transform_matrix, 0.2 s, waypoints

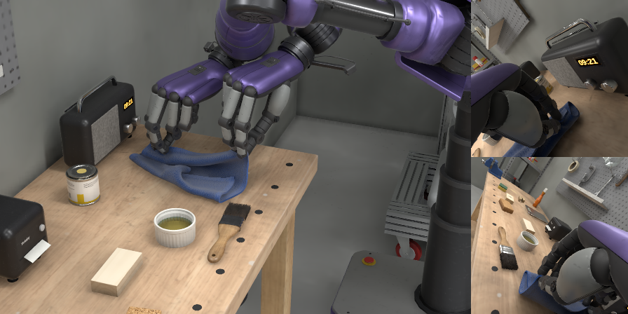R 506 517 107, 18 33 -93, 47 80 37, 0, tips 30 76 214, 42 99 219, 9 92 216, -18 75 98, -39 74 89. L 736 475 50, 17 30 -94, -47 -81 -34, 0, tips 29 -75 215, 41 -96 219, 10 -93 217, -18 -75 98, -39 -74 89. Camera -31 2022 940, 31 -82 -48, -94 -35 0
right matrix: -0.865 0.468 0.181 0.506 0.502 0.801 0.327 0.517 0.008 0.374 -0.928 0.107; gripper: 0.000; thumb: 0.030 0.076 0.214; index: 0.042 0.099 0.219; middle: 0.009 0.092 0.216; ring: -0.018 0.075 0.098; little: -0.039 0.074 0.089
left matrix: 0.865 -0.471 0.171 0.736 -0.501 -0.812 0.299 0.475 -0.002 -0.345 -0.939 0.050; gripper: 0.000; thumb: 0.029 -0.075 0.215; index: 0.041 -0.096 0.219; middle: 0.010 -0.093 0.217; ring: -0.018 -0.075 0.098; little: -0.039 -0.074 0.089

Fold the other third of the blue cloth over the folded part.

right matrix: -0.865 0.468 0.181 0.506 0.502 0.801 0.327 0.517 0.008 0.374 -0.927 0.107; thumb: 0.031 0.110 0.198; index: 0.037 0.077 0.210; middle: 0.010 0.079 0.209; ring: -0.017 0.075 0.097; little: -0.038 0.073 0.089
left matrix: 0.865 -0.471 0.171 0.736 -0.501 -0.812 0.299 0.475 -0.002 -0.345 -0.939 0.053; thumb: 0.032 -0.110 0.198; index: 0.037 -0.076 0.210; middle: 0.009 -0.076 0.208; ring: -0.018 -0.075 0.097; little: -0.038 -0.074 0.089
